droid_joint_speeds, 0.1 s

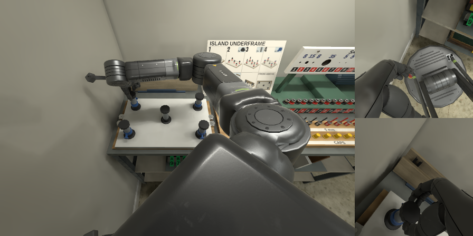R joints 72 41 -77 98 39 -95 94, 539 -242 947, 1 1 -100, 75 -66 0, 38, tips 15 19 124, 24 73 125, 6 72 125, -10 41 57, -22 42 51. L joints -35 10 -4 140 22 -102 28, 101 145 789, -61 -35 -71, -75 -2 66, 96, tips 15 12 123, 21 -106 124, 4 -106 125, -13 -107 122, -28 -104 102. Torso joints 335. Base. Head -46 54. Camera 47 -54 1417, 40 -42 -81, -72 -69 1

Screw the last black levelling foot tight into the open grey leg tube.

[0.00, 0.00, 0.00, 0.00, 0.00, 0.00, 0.00, 0.76, 0.000, 0.000, 0.000, 0.000, 0.000, 0.000, 0.000, 0.000, 0.000, 0.000, 0.000, 0.000, 0.000, 0.000, 0.000, 0.00, 0.00, 0.00, 0.00, 0.00, 0.00, 0.00, 0.00, 0.000, 0.000, 0.000, 0.000, 0.000, 0.000, 0.000, 0.000, 0.000, 0.000, 0.000, 0.000, 0.000, 0.000, 0.000, 0.000, 0.000, 0.000, 0.00, 0.00, 0.00]
